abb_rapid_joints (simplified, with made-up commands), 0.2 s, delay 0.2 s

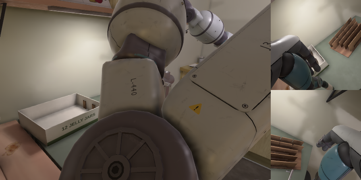R joints 82 35 -56 118 36 -98 62, 697 -59 273, 0 0 -100, 100 0 0, 119, tips 21 -14 152, 30 130 154, 6 130 155. L joints 35 54 -1 145 47 -100 42, 512 301 288, 0 0 -100, -100 0 0, 14, tips 21 -41 153, 30 -75 154, 6 -75 155. Torso joints 465. Base. Camera 65 691 408, 69 -64 -34, -66 -75 5
T_ROB_R: MoveAbsJ [82.1,34.7,-56.3,118.2,36.3,-98.3,61.8], v10, fine, tool0;
T_ROB_R: g_MoveTo 119.0;
T_ROB_R: Set_thumb [21.3,-13.5,151.9];
T_ROB_R: Set_index [30.0,129.5,153.6];
T_ROB_R: Set_middle [5.7,130.2,154.5];
T_ROB_L: MoveAbsJ [35.4,53.8,-0.7,144.5,46.9,-99.9,42.2], v10, fine, tool0;
T_ROB_L: g_MoveTo 13.8;
T_ROB_L: Set_thumb [21.5,-41.0,153.3];
T_ROB_L: Set_index [29.7,-75.1,154.4];
T_ROB_L: Set_middle [5.8,-75.2,154.9];
Set_torso [464.9];
Set_base [0.0,0.0,0.0];

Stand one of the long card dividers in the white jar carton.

T_ROB_R: MoveAbsJ [82.1,34.7,-56.4,118.2,36.3,-98.2,61.8], v200, fine, tool0;
T_ROB_L: MoveAbsJ [35.4,53.8,-0.7,144.5,46.9,-99.8,42.1], v200, fine, tool0;
T_ROB_L: g_MoveTo 13.7;
T_ROB_L: Set_thumb [21.6,-41.0,153.3];
T_ROB_L: Set_index [29.7,-75.9,154.8];
T_ROB_L: Set_middle [6.0,-75.1,155.2];
Set_base [-38.8,-64.8,-0.1];
